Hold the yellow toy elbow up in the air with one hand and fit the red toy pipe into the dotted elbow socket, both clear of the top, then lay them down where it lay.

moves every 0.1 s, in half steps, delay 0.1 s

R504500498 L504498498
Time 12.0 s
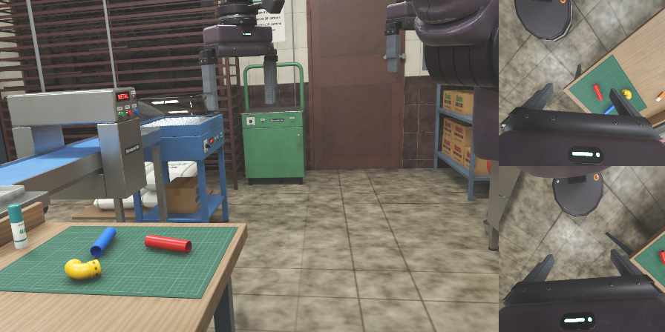C513 R585504469500600500418500442110e656434497 L497514428500600500418500442110e531442362

R504504498 L504502498
R504516498e497518499 L502516499e499516503
R503532501e499534498 L503532501e500534504
R503544501e498544501 L503542501e497544503
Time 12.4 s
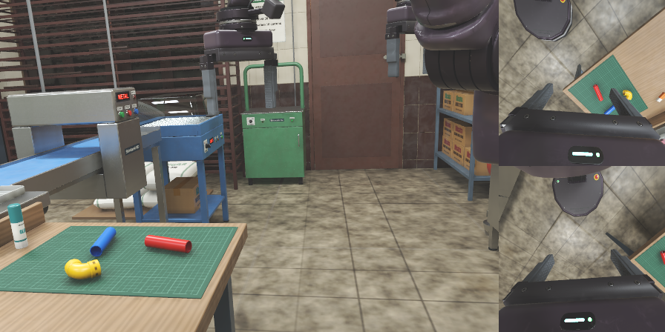C513 R585508469500600500418500442110e656438497 L497518428500600500418500443110e531446362

R502550499e496546506 L502550499e494546501
R504546498e495544504 L504546498e496542502
R504538498e498540501 L504538498e499540503
R504538498e498540501 L504536498e499540503
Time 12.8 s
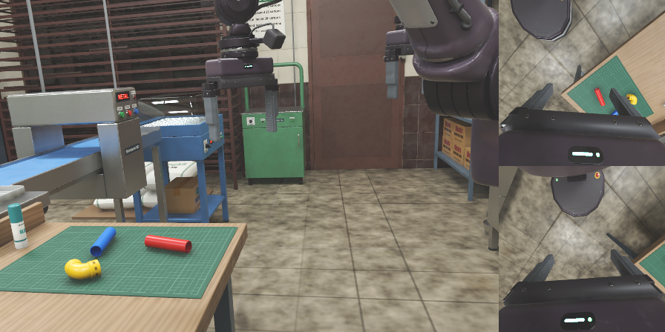C513 R585519469500600500418500442110e655448498 L497528428500600500418500442110e530456361

R504538498e499540498 L504536498e499540503
R502534499e498538496 L503534501e500538504
R503524501e501534493 L503524501e505532507
hold
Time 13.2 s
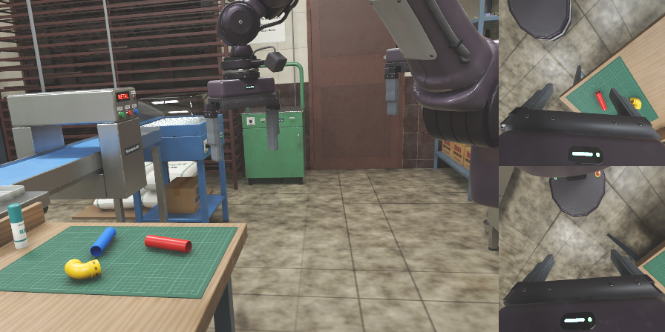C513 R585526469500600500418500442110e656457498 L497536429500600500418500442110e531465362

R504502498 L504498498
R504500498
hold
hold
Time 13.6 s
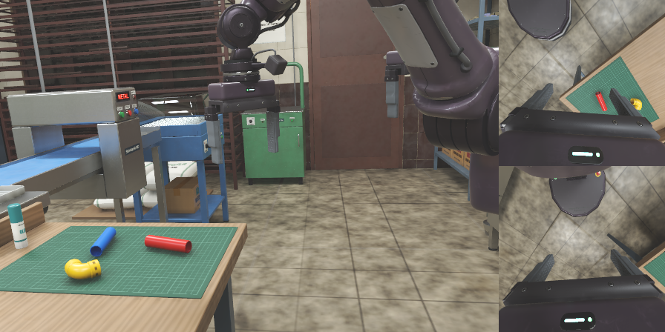C513 R585526469500600500418500442110e656457497 L497536428500600500418500442110e531465362

R475508498494506507460e497504503 L485516506501494502460e496500511
R448516496486510513460e493506505 L466534512502486504460e484506518
R429522496481514517460e484516518 L451552517503478503460e468516522
R415526495478516520500e474532535 L439562520503474503460e460524528
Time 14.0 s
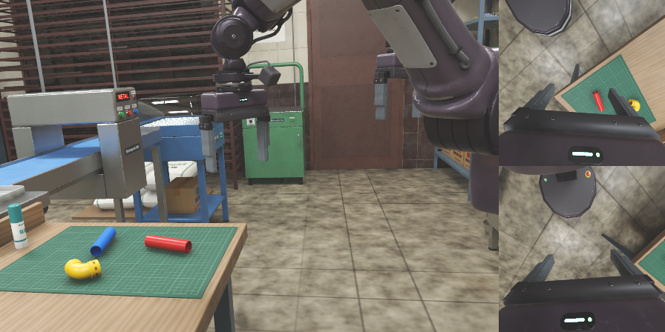C513 R574529469492599492415489449097e654458499 L490543431499600501424500435090e528466365

R411526495477516523460 L435566521503472503460
R411526497477518523467 L433566522504472505500
R411524497475518524500 L435566521504472505500
R411522497475518524500 L435564521504474505500
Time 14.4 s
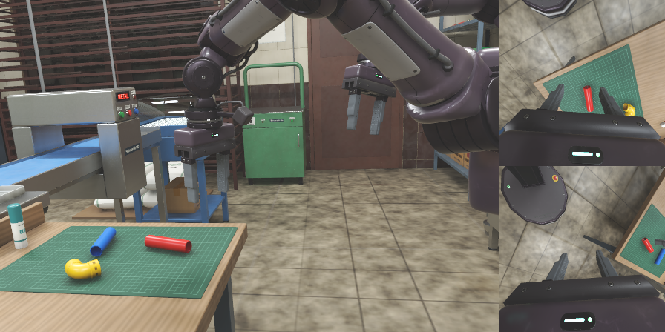C513 R554536467475594476413467464050e646469508 L474558436496600503440500420053e519473372

R411522497477518523500 L441558521504476505500
R411524495477518523500 L449550518504478505500
R411522495477518523500 L462538512504482505500
R419520498479518522500 L474528509503488503500
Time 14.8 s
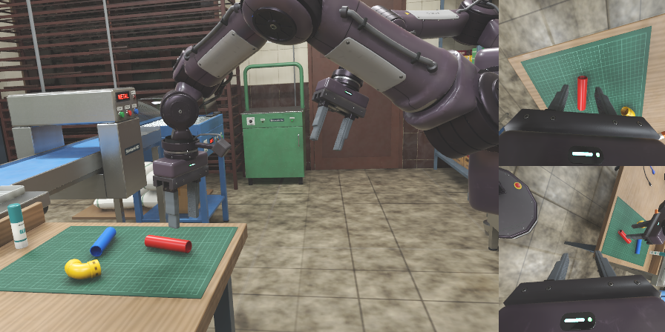C513 R533541467457583465416449483050e638481513 L462570439493600504454500411050e513478379

R452512499487510514500 L487514506501494502500
L498500501501498502500
R502496499
hold
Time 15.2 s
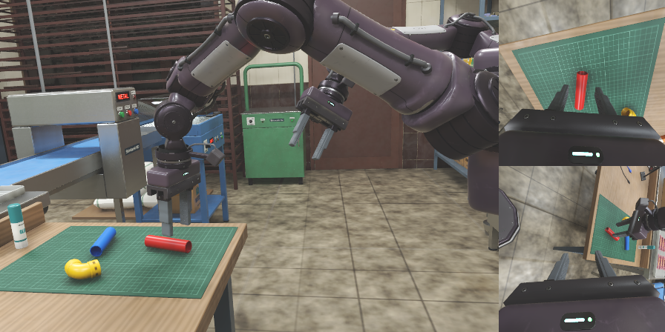C513 R527543466450578462418443490050e636485515 L460572440492600505457501410050e512479381

hold
hold
hold
L504496500
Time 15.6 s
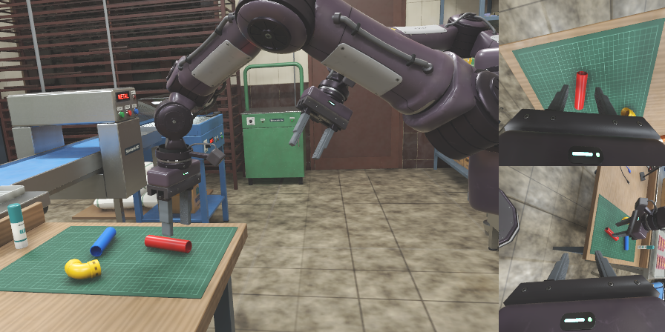C513 R527543466450578462418443490050e636485515 L460572440492600505457501410050e512480381

hold
L504498498
hold
hold
L502518499
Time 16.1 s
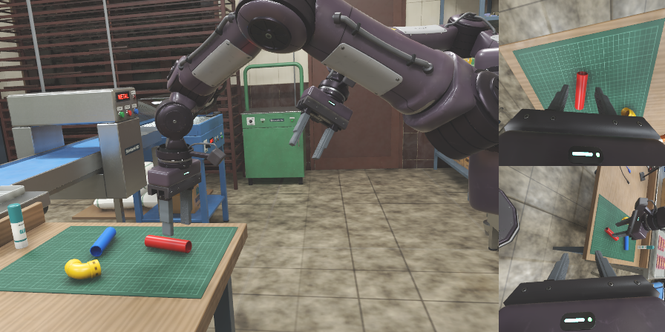C513 R527543466450578462418443490050e636485515 L460572440492600505457501410050e512480381

L503538501
L503542501
L502536499
L502526499
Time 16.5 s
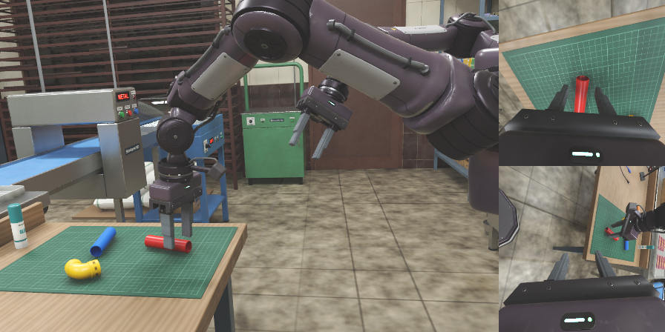C513 R527543466450578462418443490050e636485515 L460581440492600505457501410050e510483382

L502518499
hold
L504500500
L504498500500500500460
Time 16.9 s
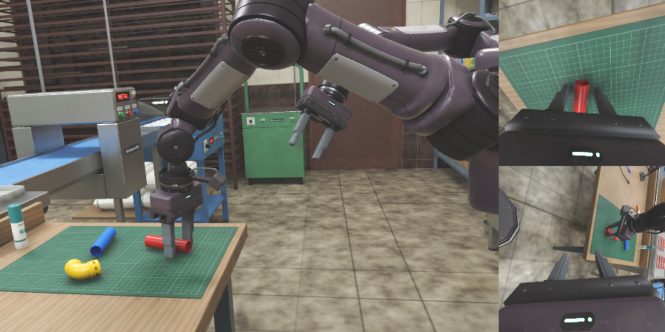C513 R527543466450578462418443490050e636485515 L460584440492600505457501410050e509484382

L502498499500500500460
L502498499500500500460
hold
hold
L504498498500500500460
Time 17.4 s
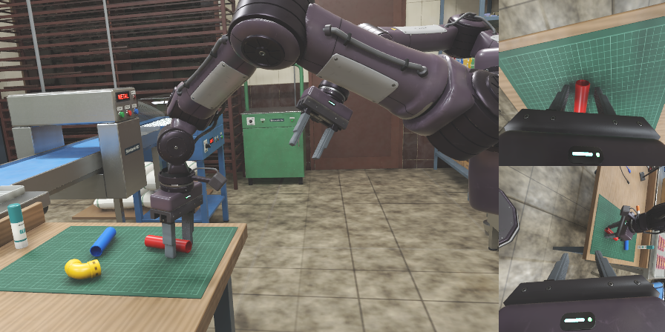C513 R527543466450578462418443490050e636485515 L460584440493600504457501410034e509484382

hold
hold
R500500500498502501500 L502492499
R482504499493504505500 L502468499
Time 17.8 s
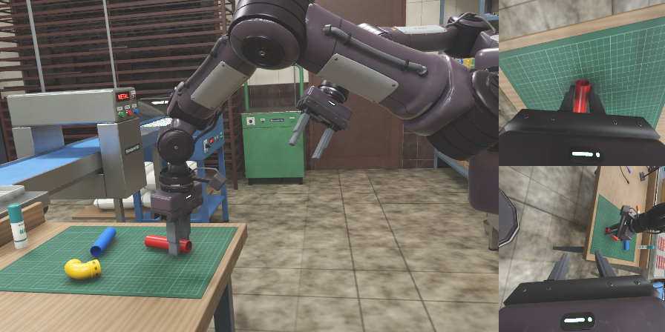C513 R527543466450578462418443491050e636485515 L460583440493600504457501410024e509484382

R461508500490508511500 L503442501501502502500
R443514499485512515500 L508440503502516504500
R431516497481514517500 L512450503502528504500
R425518498481516517500 L513464505502534504500
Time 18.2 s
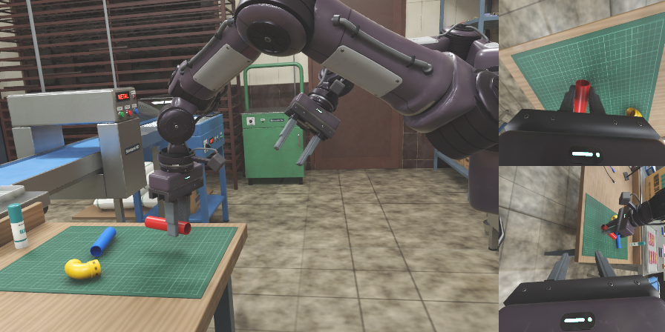C513 R514546466439568458424435504050e630494516 L461572441491599507447501415024e512479379

R424518500482516519500 L514476507502536504500
R433516501482514519500 L515484504504536505500e510486493
R444512500483512516500 L515484504504536505500e509488492
R456508499488510514500 L516484506504536505500
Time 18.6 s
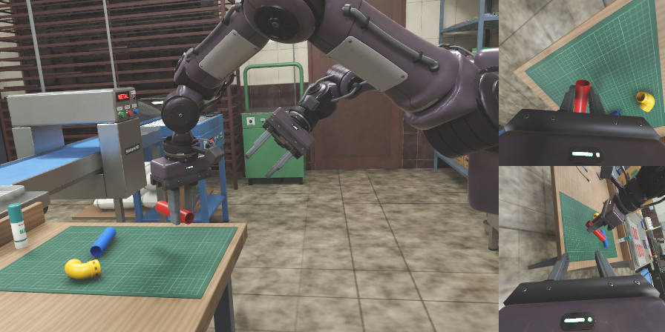C513 R498550466428554457434428521050e623506514 L464568443490599512425500434024e515476376

R467506499491508510500 L516488506502536506500
R484502498 L516490506502536506500
R498498501 L516490506503536503500
L516490506503536503500
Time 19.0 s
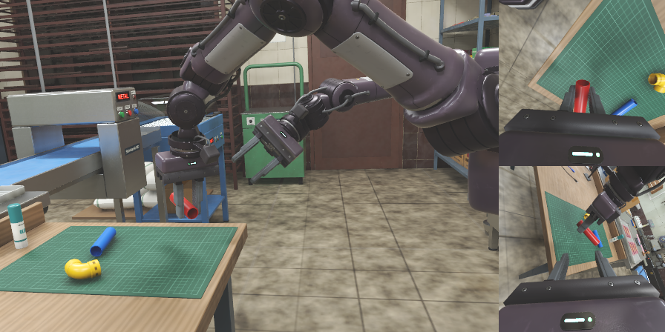C513 R493551466424549457438426526050e621509513 L466566444491598517410499457024e517475373

L515490504502536506500
R502498499 L514490507504536505500
L516492506504536505500
L516494506502536506500
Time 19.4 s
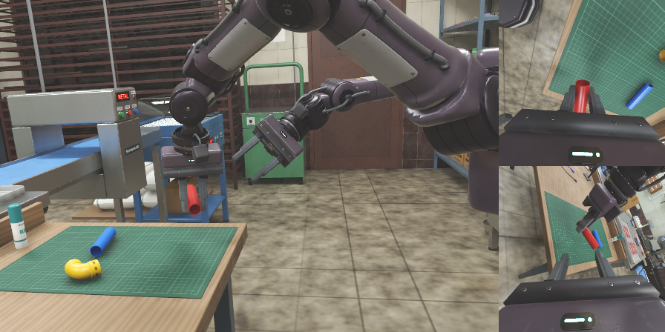C513 R493551466424549457438426526050e621509513 L469564446493597521401496484024e518474371

L516492506502536506500
L516490506504536505500
L516492506504536505500
L517492504503536503500
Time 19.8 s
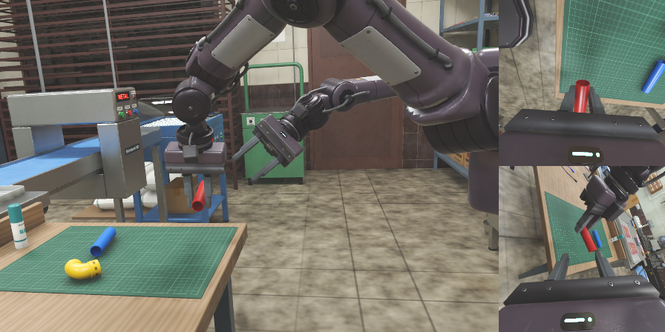C513 R493551466424549457438426526050e621509513 L472563448496597525401492512024e519473369

L517490504503536503500
L515492504502536506500e506488508
L516492506502536506500e507488510
L516492506504536505500e504492509
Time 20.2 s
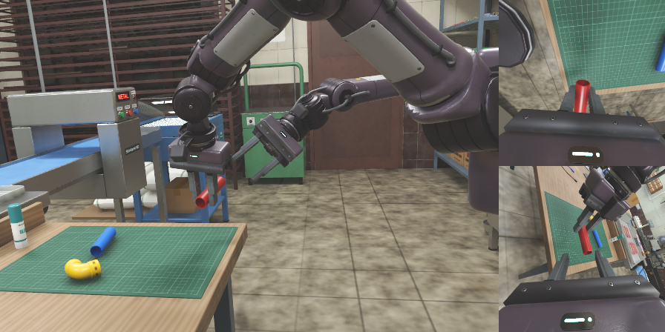C513 R493551466424549457438426526050e621509513 L475562449500596528409489540024e521471370

L515492504504534505500e503494507
L512494502502520504500e501498506
L506498499500506500500
hold
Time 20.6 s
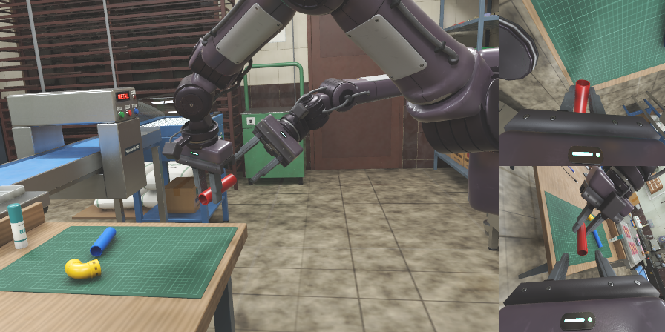C513 R493551466424549457438426526050e621509513 L477561450503596529417486554024e522470370

hold
hold
hold
R506498498 L504496498
R506496498
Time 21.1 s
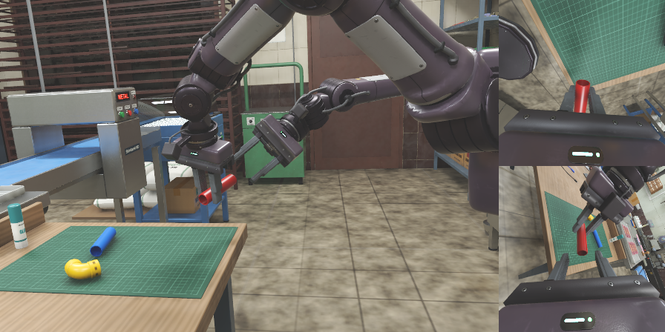C513 R493551466424549457438426526050e621509513 L477561450503596529417486554024e522470370

L504496498
R504498500
L504498498
hold
R495502493
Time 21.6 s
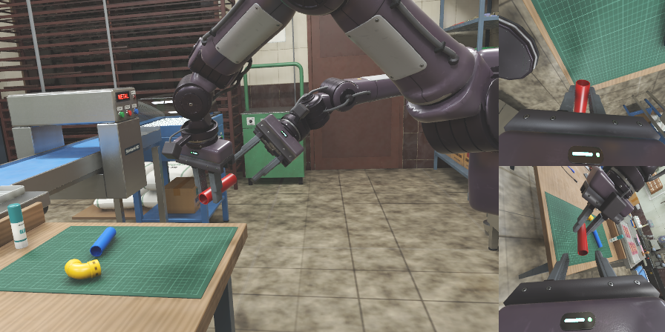C513 R494551466424549457438426526050e621509513 L477561450503596529417486554024e522470370

R481510486
R472518481
R468520481
R471518482
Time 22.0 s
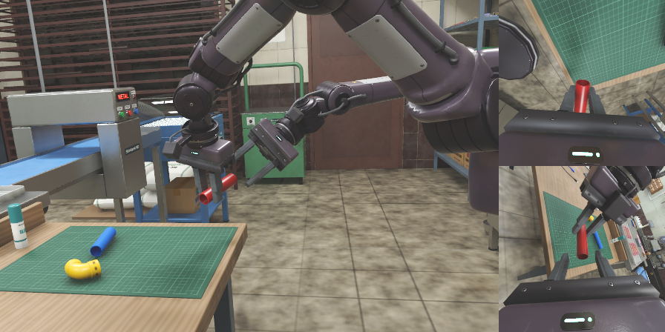C513 R489554463424549457438426526050e615511508 L477561449503596529417486554024e522470370

R478514485
R486508488
R490506491
R493504494
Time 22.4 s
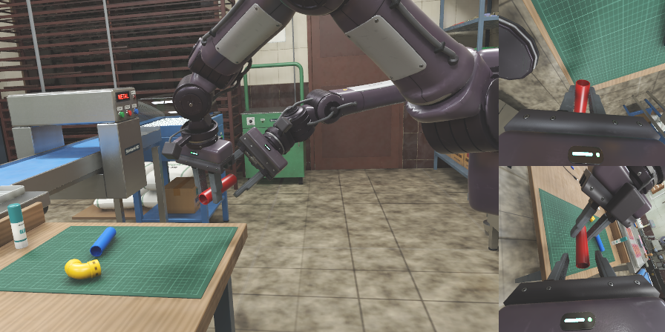C513 R483557460424549457438426526050e611513504 L477561450503596529417486554024e522470370

hold
hold
R504498498500500500460
R502498499500500500460
R502498499501500502460
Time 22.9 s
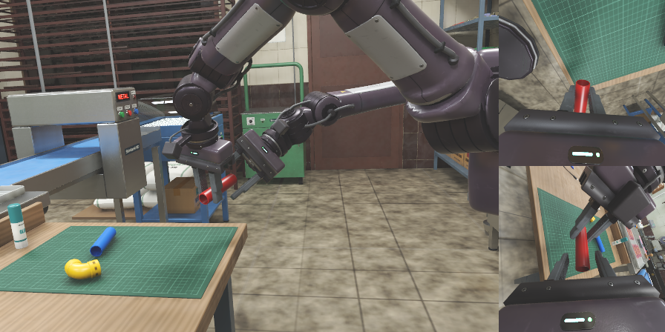C513 R482558459424549457438426526050e610514503 L477561450503596529417486554024e522470370

R504498498501500502460
R504498500500502500467
hold
R504498500500500500500
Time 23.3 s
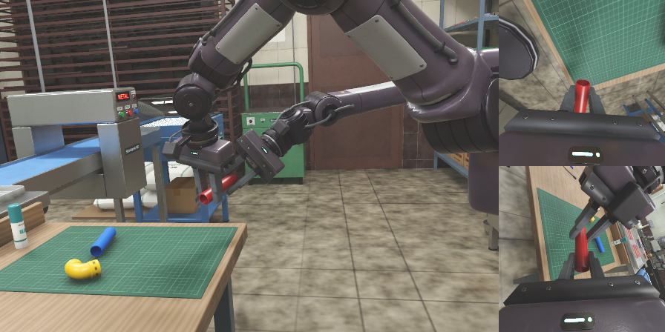C513 R482557459423549458438426526024e610514504 L477561450504596529417487554024e522470370

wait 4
L502498499501500502526
hold
hold
hold
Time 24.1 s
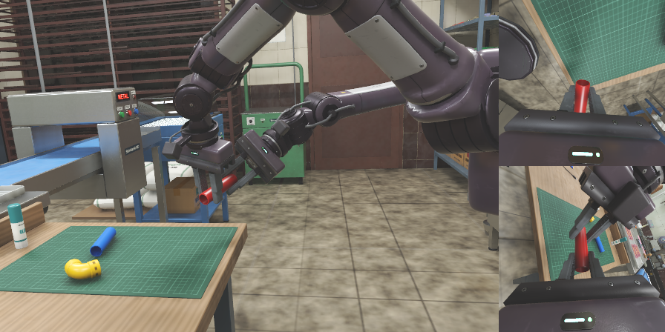C513 R482558459424549458438426526024e611514504 L477561450503596529417486554039e522470370

hold
hold
L501480493
L497450482
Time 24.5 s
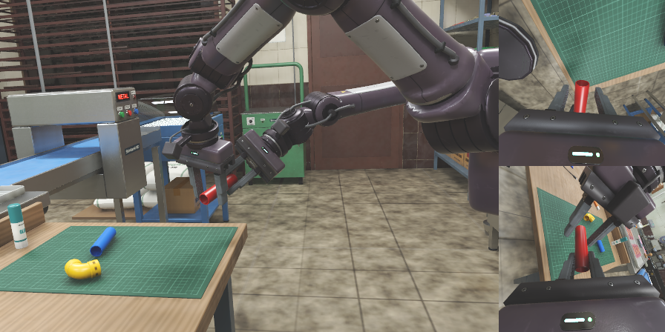C513 R482558459424549458438426526024e611514504 L477559449503596529417486554050e523470369

L478448468498504501500
L446476456495512504500
R503498503503504503500 L421508449492516506500
R503496507508512509500 L413528450492516506500
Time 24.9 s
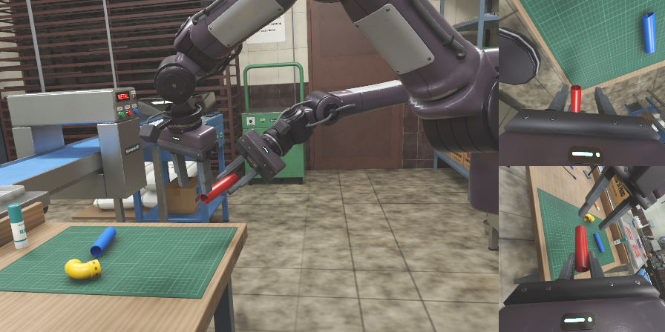C513 R483557459423548459439425526024e611514504 L466554440503597526422486560050e524467372

R507490512513518514500 L415534454492516508500
R510488513513520514500 L418534452492516508500
R512488512513520514500 L418534452492516508500
R512490512513518514500 L417536453492516508500
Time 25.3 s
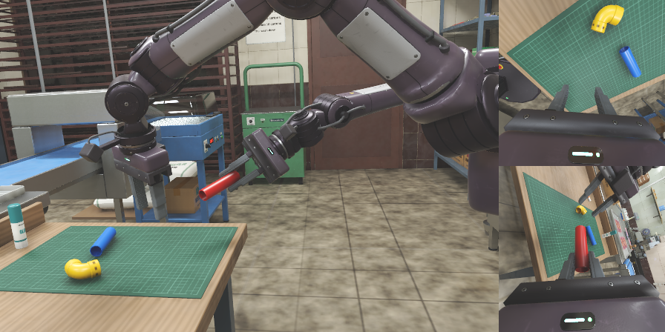C513 R484556462413543476452417527024e614513508 L446562429501598520431487571050e517472381

R508492508511514510500 L420534456492514508500
L428530459494514507500
R504496498501502502500 L442524466496512506500
L457518475496508506500
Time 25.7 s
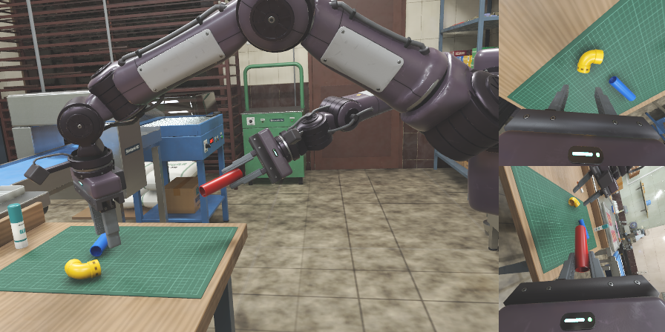C513 R484555463410539483457413526024e615512508 L430570420499599515439488579050e510481390

R504498500 L476510484497504503500
L493502494
L502498499
hold
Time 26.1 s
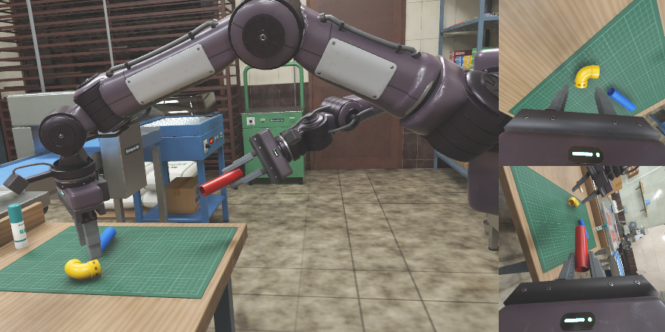C513 R485555464410539483458413526024e615512508 L426571418498599514441488580050e509484391

hold
L504518500
L503536503
L503540503
L505534502
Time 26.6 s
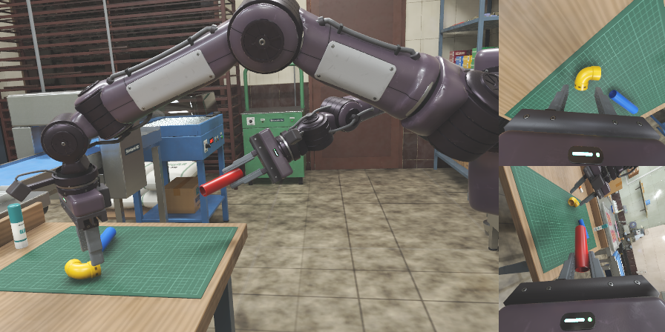C513 R485555463410539483458413526024e615512508 L426577419498599513441488580050e507487392

L504526500
L504516500
L504506500
L504500500
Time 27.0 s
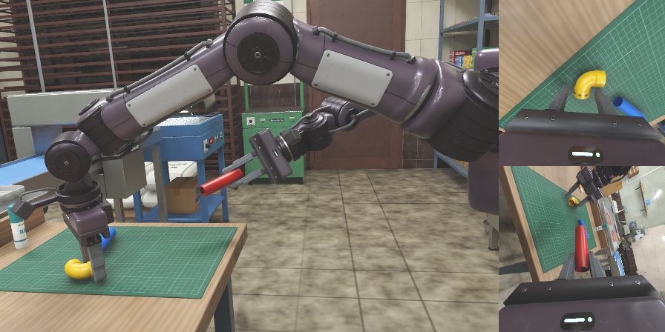C513 R485555463410539483458413526024e615512508 L426582419498599513441488580050e506489392

hold
L504496498500500500460
L504496498500500500460
L504498498501500502460
hold
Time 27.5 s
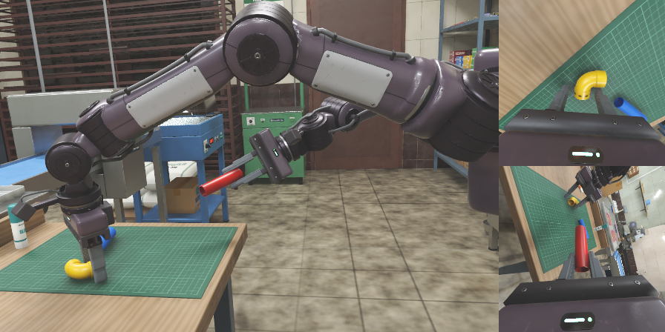C513 R485555464410539483458413526024e615512508 L426583419498599514441488580039e506489391

L504496498500500500461
hold
L503494501
L503474501
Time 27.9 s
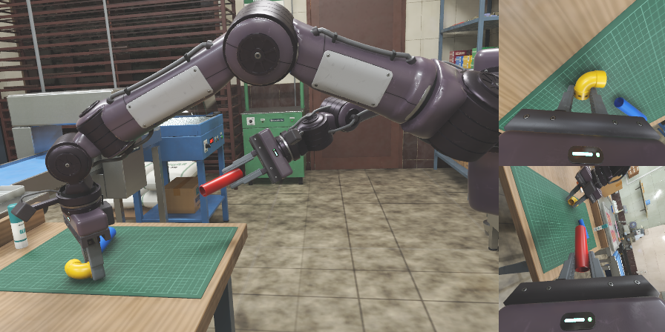C513 R485555463410539483458413526024e615512508 L426582419498599514441488580029e506489391

L508450503
L530438513504498498500
L551438528507496497500
L569450540511496495500
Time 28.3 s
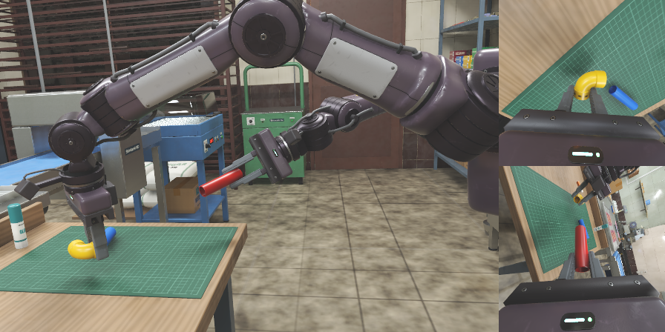C513 R485555463410539483458413526024e615512508 L431571423499599517440486578029e511481388

L582464548515496494500
L586474552515496494500
L586478552514496492500e521478463
L586478552514496492500
